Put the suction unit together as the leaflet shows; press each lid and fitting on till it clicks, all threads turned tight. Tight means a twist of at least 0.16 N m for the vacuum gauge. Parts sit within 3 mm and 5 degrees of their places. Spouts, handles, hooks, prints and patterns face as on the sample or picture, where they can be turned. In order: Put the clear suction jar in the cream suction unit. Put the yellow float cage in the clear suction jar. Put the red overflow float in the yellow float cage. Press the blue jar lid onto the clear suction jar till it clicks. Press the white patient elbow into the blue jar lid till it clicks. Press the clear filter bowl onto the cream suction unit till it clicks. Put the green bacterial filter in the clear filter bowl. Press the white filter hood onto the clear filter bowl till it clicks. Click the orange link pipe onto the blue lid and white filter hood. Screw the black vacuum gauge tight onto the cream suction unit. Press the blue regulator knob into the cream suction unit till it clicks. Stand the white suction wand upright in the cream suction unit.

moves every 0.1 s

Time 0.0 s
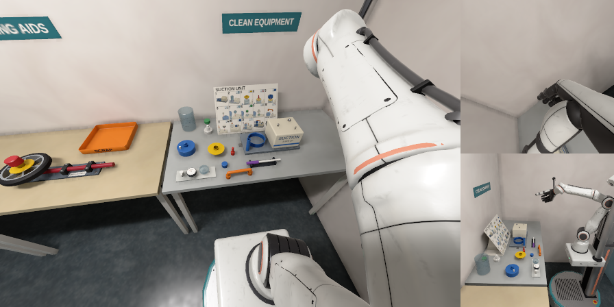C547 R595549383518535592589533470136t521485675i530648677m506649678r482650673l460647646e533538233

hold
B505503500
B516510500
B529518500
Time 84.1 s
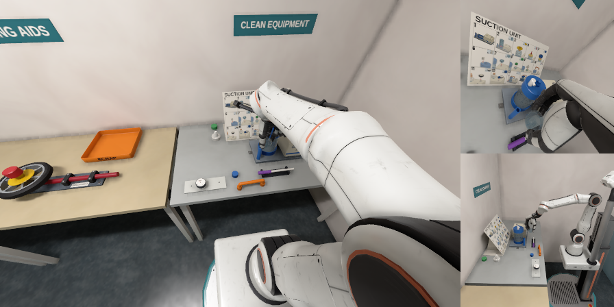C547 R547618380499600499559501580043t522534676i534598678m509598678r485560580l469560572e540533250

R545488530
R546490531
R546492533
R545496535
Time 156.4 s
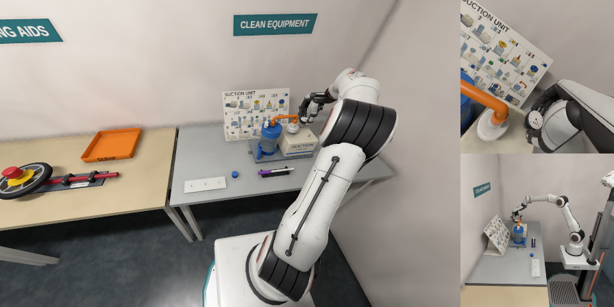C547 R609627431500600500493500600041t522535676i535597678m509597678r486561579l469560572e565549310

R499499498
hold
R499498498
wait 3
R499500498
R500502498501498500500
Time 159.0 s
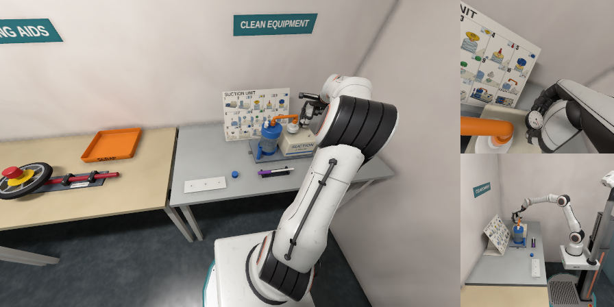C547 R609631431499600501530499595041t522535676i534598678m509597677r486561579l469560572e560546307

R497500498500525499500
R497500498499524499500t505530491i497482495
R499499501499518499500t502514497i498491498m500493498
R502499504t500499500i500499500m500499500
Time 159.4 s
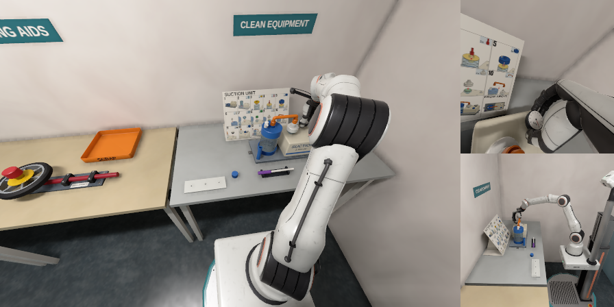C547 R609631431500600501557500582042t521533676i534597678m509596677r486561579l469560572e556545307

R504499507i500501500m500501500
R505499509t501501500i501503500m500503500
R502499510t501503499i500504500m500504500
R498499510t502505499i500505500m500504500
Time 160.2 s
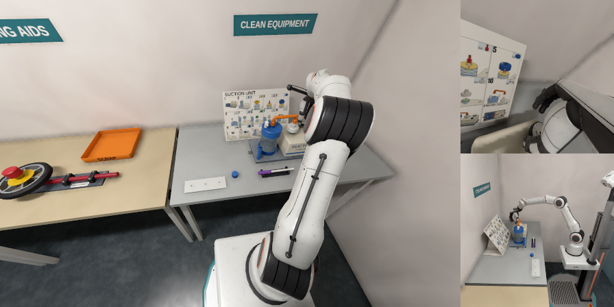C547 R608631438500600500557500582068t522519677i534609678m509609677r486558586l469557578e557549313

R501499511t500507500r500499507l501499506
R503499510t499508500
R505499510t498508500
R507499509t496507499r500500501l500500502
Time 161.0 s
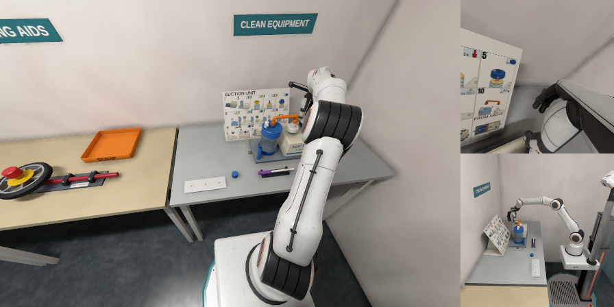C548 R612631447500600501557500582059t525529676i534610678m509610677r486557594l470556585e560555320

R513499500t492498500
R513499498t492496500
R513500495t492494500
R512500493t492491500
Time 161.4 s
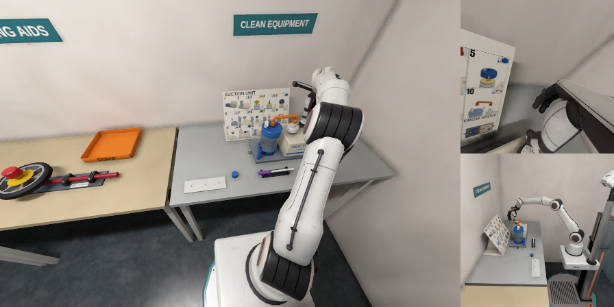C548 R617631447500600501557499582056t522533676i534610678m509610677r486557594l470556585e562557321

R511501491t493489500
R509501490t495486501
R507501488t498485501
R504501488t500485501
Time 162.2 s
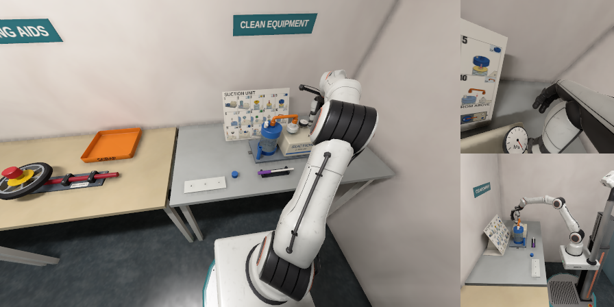C547 R622631438500600501556499583071t515517676i534610678m509610677r486557594l470556585e563553316

R494500488500501500500t509495501
R492500490t509498500
R490499491t509502500
R489499492t508504500
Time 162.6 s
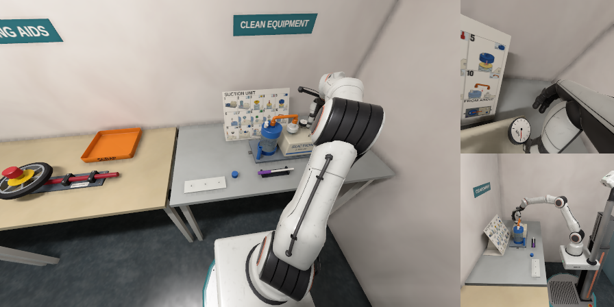C547 R620631435500600501557499582074t519514677i534610678m509610677r486557594l470556585e561550312

R488498494t508505500
R488499496t507507500
R487499498t507508500
R487498500t506509500
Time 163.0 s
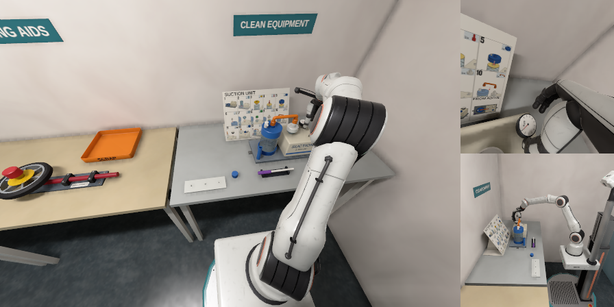C547 R615631433500600501557499582072t523517677i534610678m509610677r486557594l470556585e559547310

R488498502t505510500
R489498504t504511500
R490498506t503511500
R491498507t502512499
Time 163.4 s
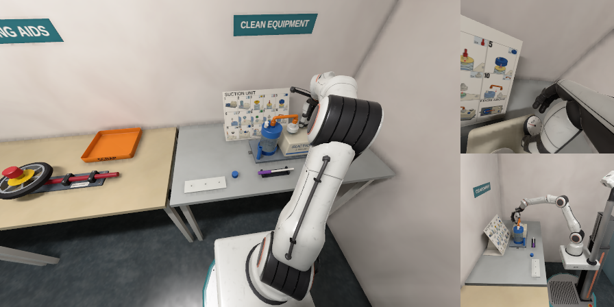C547 R610631435500600500557500582069t526519677i534610678m509610677r486557594l470556585e557547310

R492499509t500512499
R494499510t499511499
R497498511t497510499
R500498511
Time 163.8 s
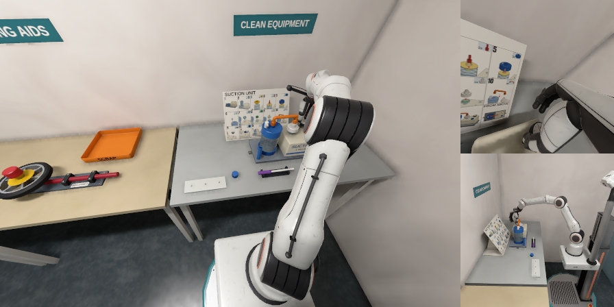C547 R607631439500600500557500582064t526524677i534610678m509610677r486557594l470556585e557549313

R501498510t495508499
R503498510
R506498510t494505499
R507500509t494503499
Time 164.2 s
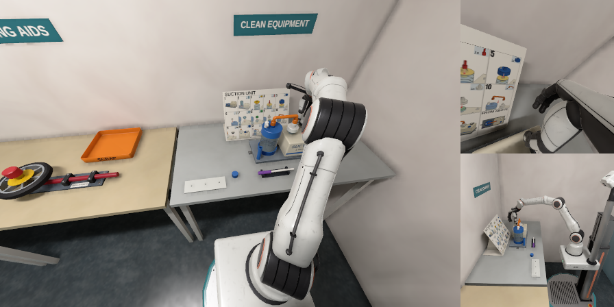C548 R608631444500600500558500582060t525529676i534610678m509610677r486557594l470556585e558552317

R509499507t493501499
R511499505t493499499
R512499504t493497500
R512499502t493496500
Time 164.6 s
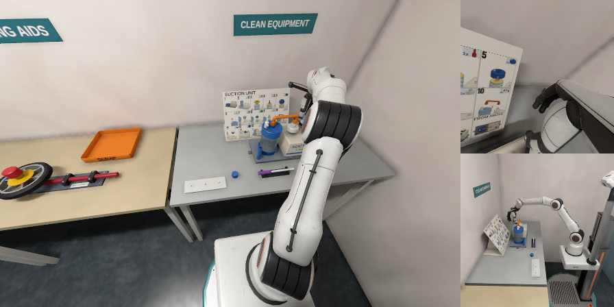C548 R612631447500600501558500582058t524530676i534610678m509610677r486557594l470556585e560555320

R513499499t492495500
R514499497t492493500
R511500496t491492500
Rt491490501
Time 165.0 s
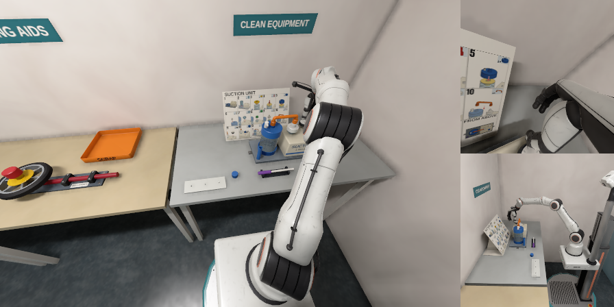C548 R616631447500600501558499582057t521532675i534610678m509610677r486557594l470556585e562557321

Rt492488501
Rt495485501
Rt497483501
Rt497482501
R501500495t498480501
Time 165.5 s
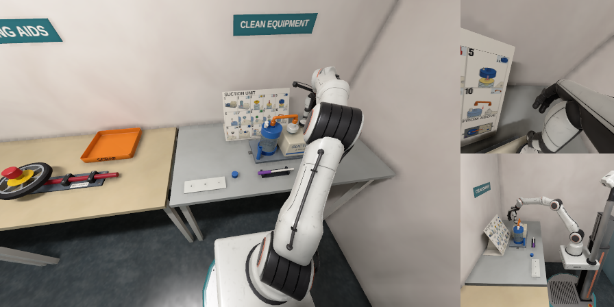C548 R617631447500600501557499582057t518531676i534610678m509610677r486557594l470556585e562557321

R505500493t499479501
R507500491t499478501
R507501490t500477500
R504501489t501477500
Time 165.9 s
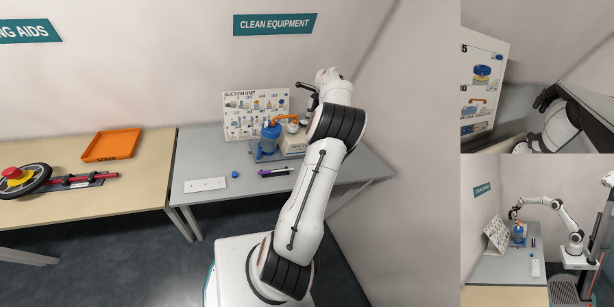C548 R620631445500600501557499582061t518528676i534610678m509610677r486557594l470556585e563557320

R502502488t502477500
R500502487t503478500
R498502487t506480500
R496501488t510487500
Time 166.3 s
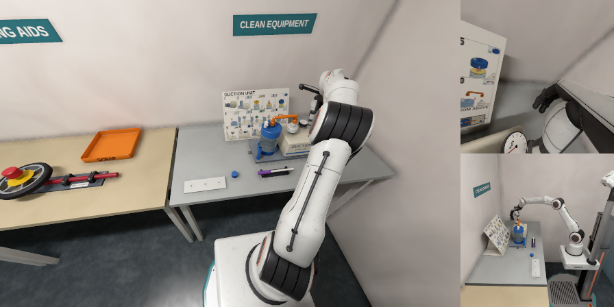C548 R622631441500600501556499583074t513515676i534610678m509610677r486557594l470556585e563554317

R495500489t512494501
R494500489t513500501
R493500490t512505501
R492499491t510510501
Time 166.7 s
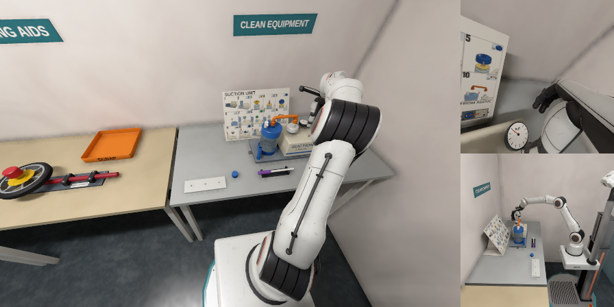C547 R621631437500600501556499583082t519506676i534610678m509610677r486557594l470556585e562551314

R491500491t509512501
R490500493t508512500
R489499495t507511500
R488500497t506511500
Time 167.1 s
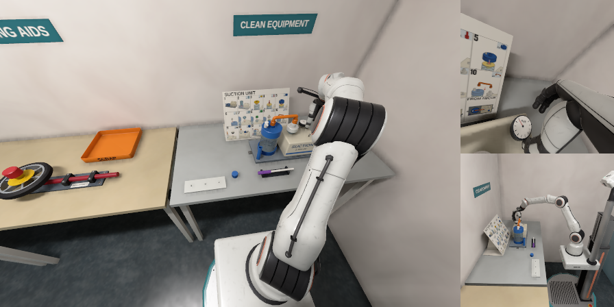C547 R618631433500600501556499583072t522517677i534610678m509610677r486557594l470556585e560548311

R487499498t506511500
R487499500t506511499
R487499503t506511499
R488499505t505511499
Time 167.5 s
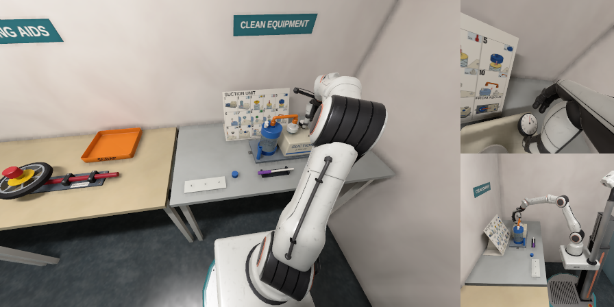C547 R613631433500600500557500582069t523519677i534610678m509610677r486557594l470556585e558547310

R490499506t504512499
R492499507t502513499
R493499508
R494499509t500513499
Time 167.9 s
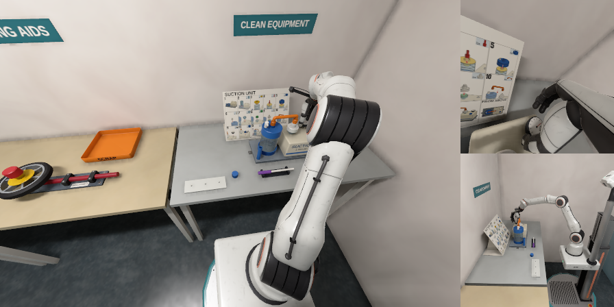C547 R609632436500600500557500582067t526522677i534610678m509610677r486557594l470556585e557547311

R497499509t498512499
R499499510t497511498
R500498511t495510498
R496498509
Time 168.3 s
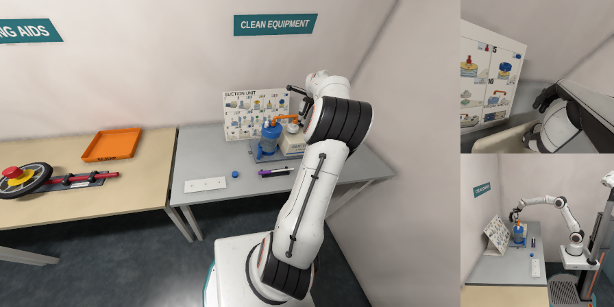C547 R607632440500600500557500582062t527526676i534610678m509610677r486557594l470556585e557550314

R489499504t494507499
R490498494t495504499
R497498482t498500501i500499500
R506498475t500501501i500495500m500496500
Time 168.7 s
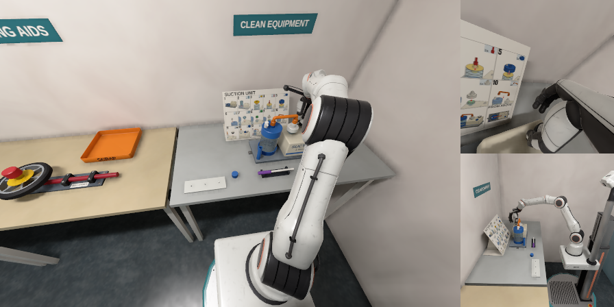C548 R604632438500600501557499582056t520533675i534609678m509610677r486557594l470556585e555548311

R512498475t501501501
R511499482t501496501i500495500m500496501
R505499492t500496500i500495500m500496500
Ri500495500m500495500
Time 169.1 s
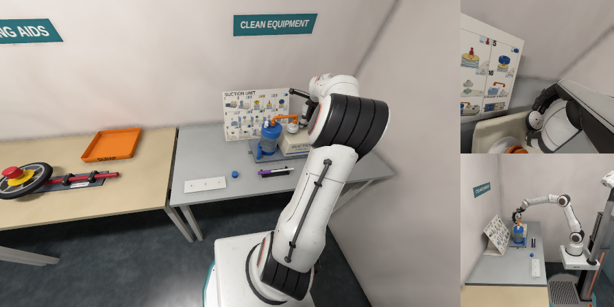C547 R608631431500600501557499582053t522531677i534604678m509605678r486557594l470556585e555545306

Ri500494500m500495500
Ri500494500m500495500
Ri500499500m500495500
Rt500501500i499498500m500499500
Rt500506499i499496499m500498499r500500499l501500498
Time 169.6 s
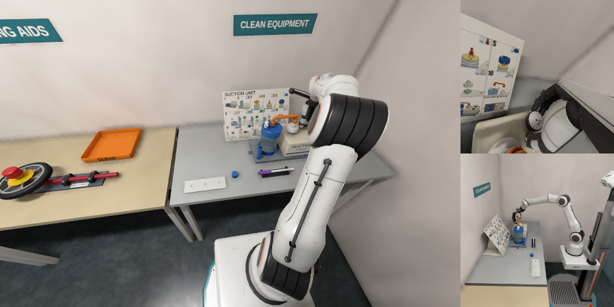C548 R608631431500600501557499582049t521529676i534599678m509599678r486557594l470556585e555545307

Rt501512498i499493498m500495498r500500496l501500496
Rt501518497i499490497m500492497
Rm500492497r500500496l501500496
R500499498500504500500t501515497i499489498m500491497r500500496l501501496
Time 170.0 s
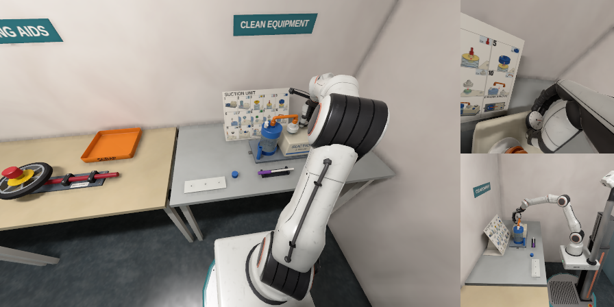C548 R608631431500600501557499582042t522535676i534598678m509599677r486557590l470556581e556545307

R500499498500509500500r500500496
R500499498500513499500i498489498r499501496l500501497
R499499498500514499500r499501496l500501497
R499499498500514500500r500501496l500501497
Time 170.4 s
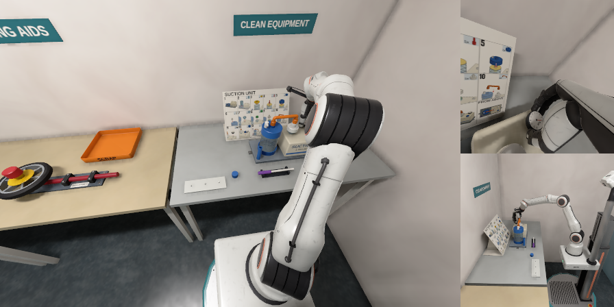C548 R608631431500600501568499573042t521535676i534597678m509599677r486558585l470557577e554545308

R500499498500515500500
R500499498499515499500t504515497m499490497r500501497l500501497
R499499498499515499500
R500499498499512500500
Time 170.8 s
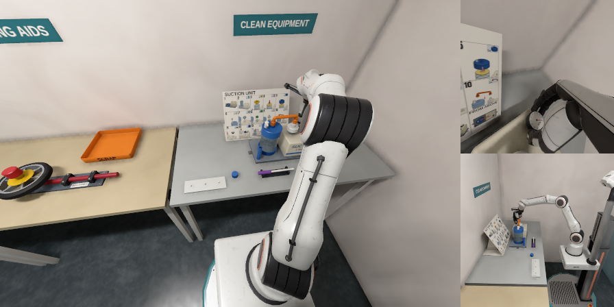C548 R608631431500600501583499556042t519535676i534597678m509599678r486558581l469559573e553547311

R500499497500509500500t505515497r499502499
R500499497500507500500
R500499498499506499500
R500499498499505500500
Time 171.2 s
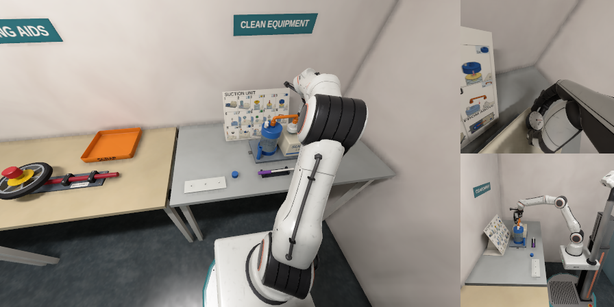C548 R608631431501600501588499547042t519535676i535597678m509599678r486560580l469559572e553548313

R500499497500505500500t506515497r500501499
R500499497500506500500
R499499497499506500500
R499499497499506500500
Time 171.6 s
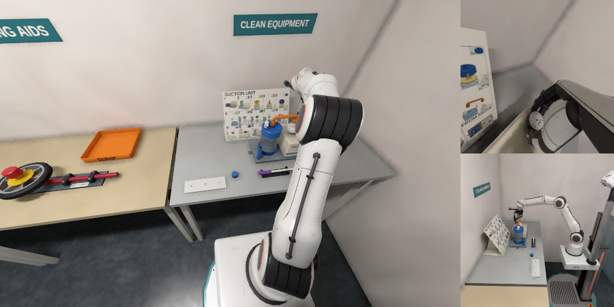C548 R608631431500600501591499542042t520535676i535597678m508599678r486561580l469559572e552549314

R500499497500506500500
R500499497500506500500t507515497
R499499498500506500500
R499499498499508500500
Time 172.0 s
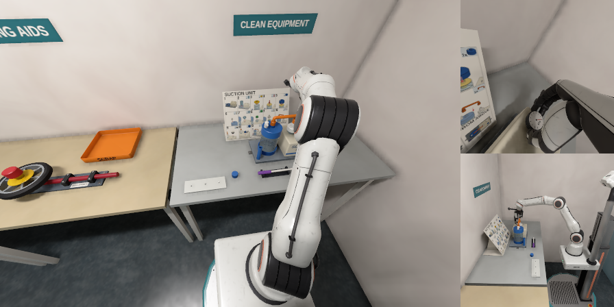C548 R608631431500600501594499535041t520535676i535597678m508598677r486561580l469559572e552550315

R499499498499512500500
R499499498500515500500
R499499498500515500500
R499499499500499500500
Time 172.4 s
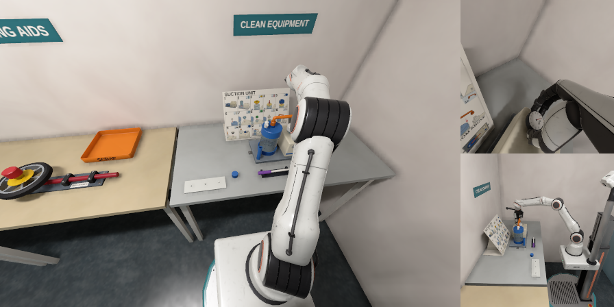C548 R608631431500600501598500518041t519535676i535596678m509599677r486561580l469559572e552553320

Rt509515497
hold
R499499499
hold
Rt506513497i498491498m500493498
Rt502505499i499496499m500497499
R499500499t500499500i500501500m500501500
Rt500499500i500501500
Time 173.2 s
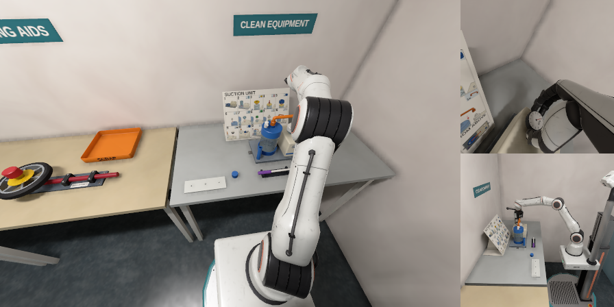C547 R608631431500600501597499524044t521533676i535598678m508599678r486561579l469559572e552552318

Rt500498500i500502500m500502500
Rt500498500i500502500m500502500
Rt501495500i500505500m500504500r500500501l500500501
Rt501491500i499511499m500510500r500496504l501497504
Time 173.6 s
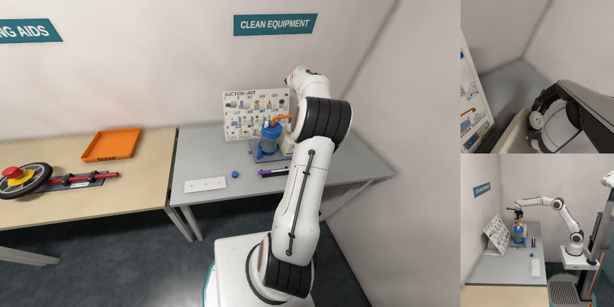C548 R608632431500600501597500523051t521530676i535602678m508603678r486560580l469559573e552552319

Rm500508500r500497509l501497508
Rt500495501i499506500r500499506l500498505
Rr500500504l500499503
Rm501500500r500500503l501500502
Ri500499500
